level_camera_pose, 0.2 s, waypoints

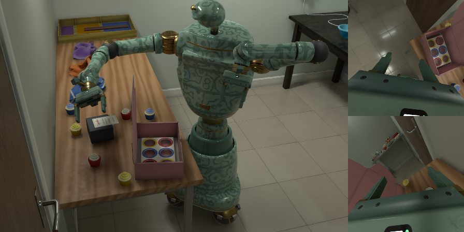R -333 840 1255, 18 31 -93, -92 40 -5, 110. L 239 778 1260, -24 86 -44, -88 0 47, 74. Base. Camera 1083, 1 56 83, 100 -1 0
R417710564518531407408540495110 L560695565476586456412500547074 B500500500

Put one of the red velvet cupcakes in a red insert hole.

R420724559517552417406534502110
